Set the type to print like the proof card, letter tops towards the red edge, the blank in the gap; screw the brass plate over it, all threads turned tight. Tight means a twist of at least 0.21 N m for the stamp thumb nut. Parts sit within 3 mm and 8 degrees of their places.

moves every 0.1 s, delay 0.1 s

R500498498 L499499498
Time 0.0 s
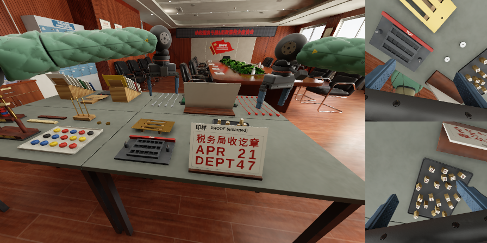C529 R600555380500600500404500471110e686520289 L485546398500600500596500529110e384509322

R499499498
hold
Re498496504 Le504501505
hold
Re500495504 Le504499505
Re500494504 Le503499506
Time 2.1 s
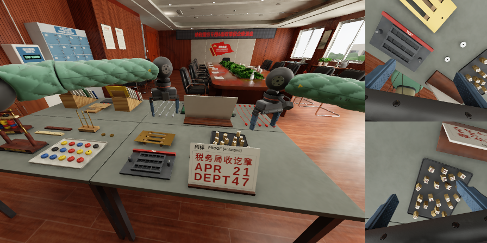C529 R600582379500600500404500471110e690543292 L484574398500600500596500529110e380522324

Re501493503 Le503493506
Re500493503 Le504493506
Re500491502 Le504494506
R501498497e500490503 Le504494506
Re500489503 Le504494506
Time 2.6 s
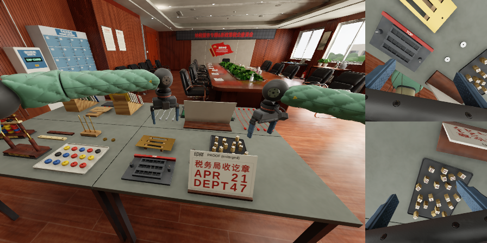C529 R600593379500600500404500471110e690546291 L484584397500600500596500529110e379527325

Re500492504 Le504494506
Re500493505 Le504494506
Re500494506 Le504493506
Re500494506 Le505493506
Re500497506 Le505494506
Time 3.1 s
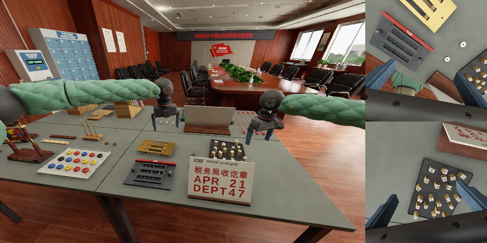C529 R600603379500600500404500471110e690544290 L484595397500600500596500529110e379533326

Re500500506 Le505495506
Re500500507 Le505493506
Re500500507 Le505493506
Re500500507 Le505493506
Re500503507 L500498498e506495506
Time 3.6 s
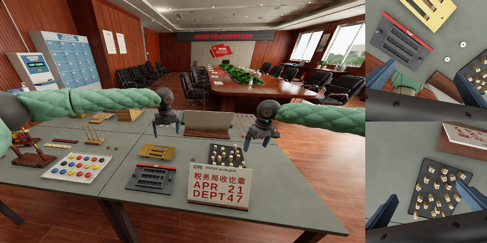C529 R600614379500600500404500471110e690545291 L484606397500600500596500529110e379538327

R499497498e500506506 Le506495505
Re500509506 Le505498505
R500497498
Re500511505 Le505499504
Re500513505 Le506499504
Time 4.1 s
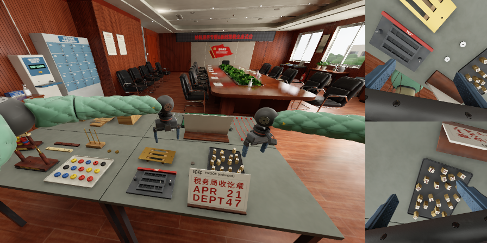C529 R600622379500600500404500471110e690548292 L485614397500600500596500529110e379542328

L499496499
Re500516504 Le505502504
hold
hold
hold
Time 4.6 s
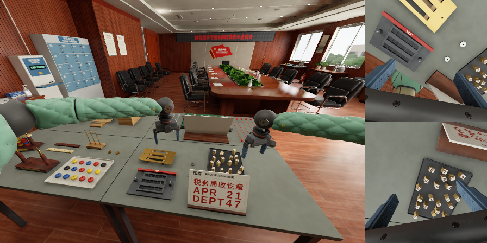C529 R600625379500600500404500471110e690548292 L484616397500600500596500529110e379543328

hold
R498502499500500500460 L494498495
R494510501500500500460 L487498491
R488521504500501500460 L477498486
R483530508501501499460 L469498481
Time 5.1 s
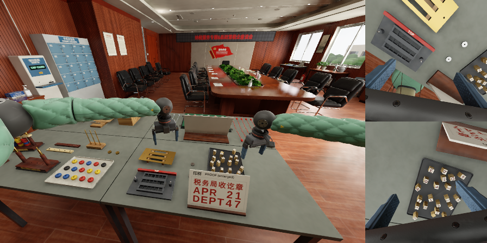C529 R599627379500600500404500471097e690553293 L482616396500600500596500529110e376543327

R479539510501501499460e483597519 L461499476
R475545512501501500467 L455499472
R474546512500501500500 L452498470e463500470
R475545511500501500500 L453498470e465501469
R477544511 L451498470e463502465
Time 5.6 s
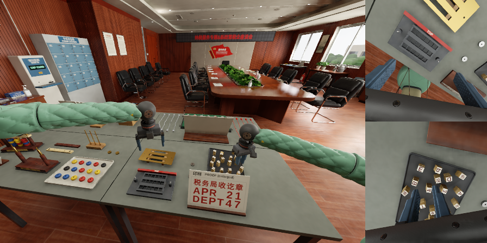C529 R588648385500600500404500473025e683594301 L462617383500600500596500529110e358543313

R481538509501501499500 L453499471e467504466
R488529505 L453499471e468504464
R494519502 L452499470500500500500e469503461
R498508500 L452498470
L454498471
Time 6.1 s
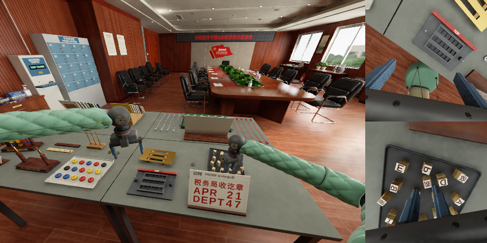C529 R581666390501600500403501474025e675613305 L440617370500600500596500529110e338543291

L452499470
L453499471e476506456
L451499471e477505453
L452499471e479504452
L453499471
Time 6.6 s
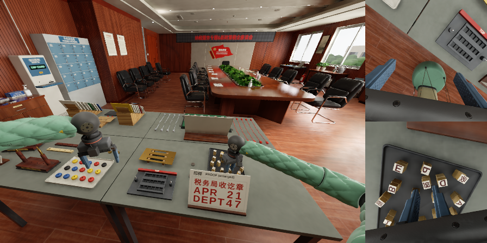C529 R580667390500600500403501474025e675613306 L413616354500600501596499529110e324546265

L453499471
L453499471
L453499471
L452499471e491506451
L453499471
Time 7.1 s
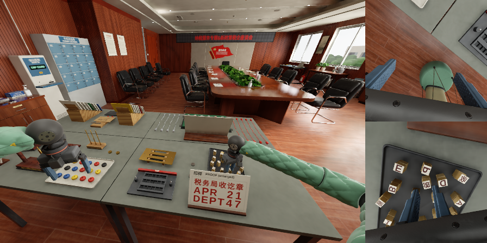C529 R581667391500600500403501474025e675613306 L391616341500600500596499529110e315550236

L457499473
L462499476
L472499483
L482499489
L492499494
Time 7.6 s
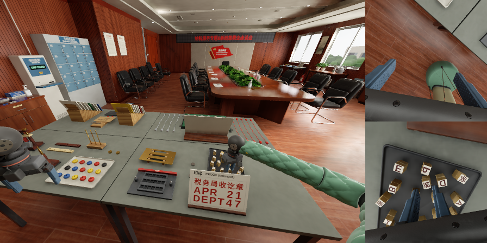C529 R581667391501600500403501474025e675614307 L368616327501600501596499529110e313554213

hold
hold
hold
hold
hold
R501498499
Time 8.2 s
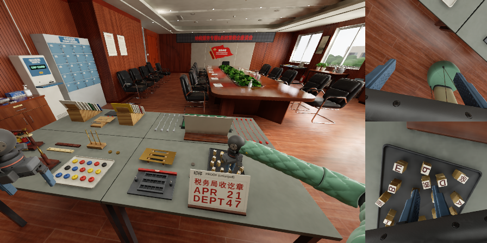C529 R581667391501600500403501474025e675614307 L366616326500600500596500529110e313555210

R501497498 L501497498
hold
hold
R501499499 L500499499
hold
R501501499
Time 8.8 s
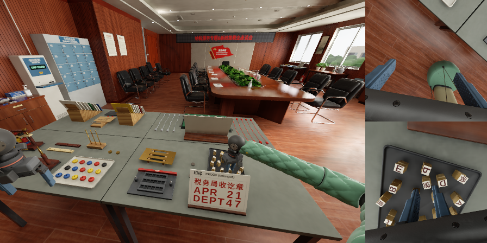C529 R581667391501600500403501474025e675613307 L366616326500600500596500529110e313555210

R500505500
R500511500500501501500
R500517501
R500520500
R500519500
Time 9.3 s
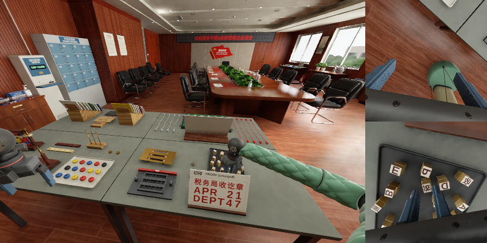C529 R581673391500600500403500475025e675615306 L366616326500600500596500529110e313555210

R501516500
R501509499
R500504498
hold
hold
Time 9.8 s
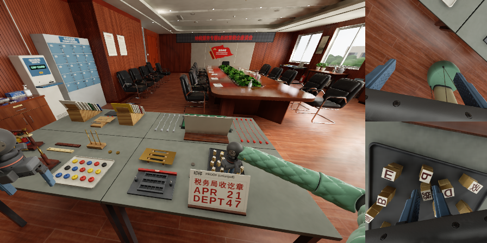C529 R581679391500600500403500475025e674618305 L366616326500600500596500529110e313555210

R501499500500500500476
hold
R500499499
hold
R500498499
R501492499
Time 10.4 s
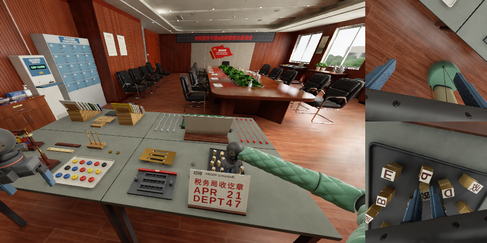C529 R581679391500600500403500475015e673618305 L366616326500600500596500529110e313555210

R501484499
R500473499
R499465499e498495507
R491464499500505500500e492504510
R479472498500512500500
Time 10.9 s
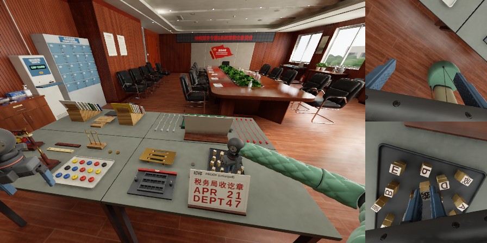C529 R581670391500600500403500475015e675614306 L366616326500600500596500529110e313555210

R470482498500516500500
R466488499500518500500
R465493499500519500500
R465495498500519500500e473518523
R465497498500519500500e475511525
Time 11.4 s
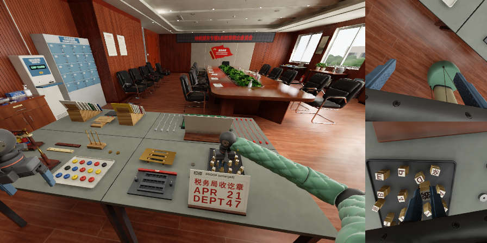C529 R566661391500600500400500503015e665624314 L366616326500600500596500529110e313555210

R466497498500519500500e477505526
R466499498500519500500e476507524
R465498498500520501500e476504525
R465499498500520501500e475505524
R466499498500519500500e475502525
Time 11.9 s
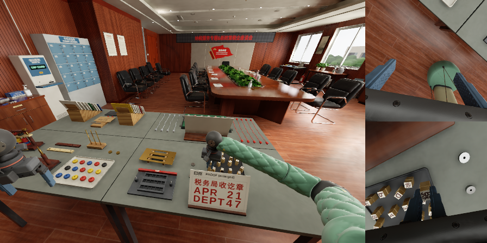C529 R549660390501600500406501534015e653627326 L366617325500600500596500529110e313555210

R466499498500519500500e474503524
R465499499501519501500e474500525
R465499498501519501500e472502524
R467498499500519500500e473499524
R466499498500520500500e470500523
